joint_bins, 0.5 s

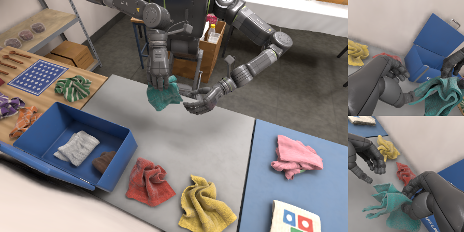R joints 118 10 -103 85 82 -65 64, 544 59 1052, 0 0 -100, 96 26 0, 11, tips 8 35 123, 22 60 126, 4 63 126, -12 59 123, -28 55 109. L joints 64 60 -63 99 106 -26 43, 561 159 1004, 3 -91 -40, -100 -3 0, 32, tips 15 -23 125, 21 -70 125, 4 -70 125, -13 -71 122, -28 -72 110. Torso joints 262. Base. Camera 969 207 1514, -53 -14 -84, -25 97 0

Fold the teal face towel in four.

128 128 128 128 128 128 128 0 128 128 128 128 128 128 128 128 128 128 128 128 128 128 128 131 122 120 130 112 135 143 85 128 128 128 128 128 128 128 128 128 128 128 128 128 128 128 128 128 128 128
